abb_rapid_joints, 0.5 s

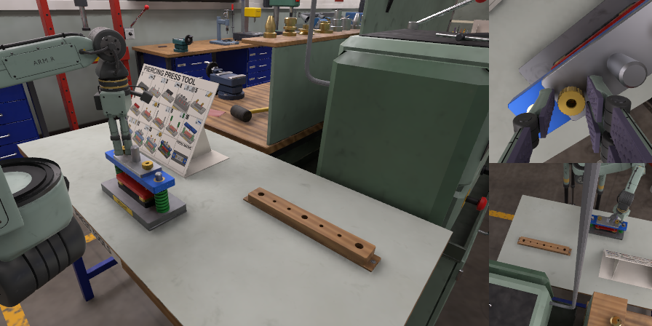R joints -106 111 70 112 -117 -99 -154, 516 288 147, 0 0 -100, -61 -79 0, 30. Torso joints 611. Base. Camera 198 -429 485, 65 60 -47, 68 -73 2
MoveAbsJ [-106.4,110.8,70.2,112.1,-117.1,-99.2,-154.1], vmax, fine, tool0;
g_MoveTo 30.5;
Set_torso [611.4];
Set_base [0.0,0.0,0.0];

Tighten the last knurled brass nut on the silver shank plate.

MoveAbsJ [-106.5,111.2,70.3,112.1,-117.3,-99.0,-164.7], vmax, fine, tool0;
g_MoveTo 31.0;
